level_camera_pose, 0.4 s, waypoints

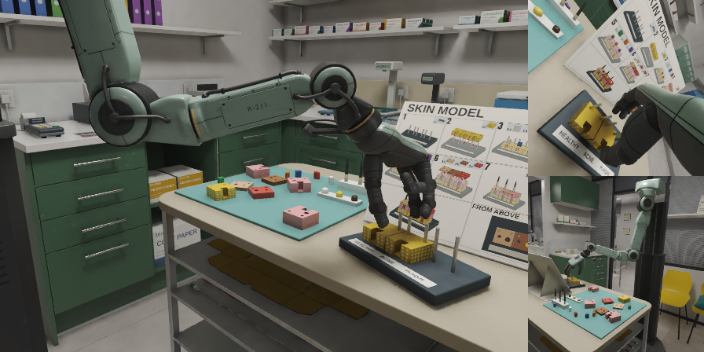R 247 253 668, 17 94 -31, 87 0 49, 73, tips 19 10 149, 31 102 150, 8 102 150, -13 48 80. Base. Camera 347, 0 27 96, 100 -1 0
R562563417517594469587500549073t500500500i500500500m500500500r500500500 B500500500

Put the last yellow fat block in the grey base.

R545551433520596480569501573074i500501500m500501500
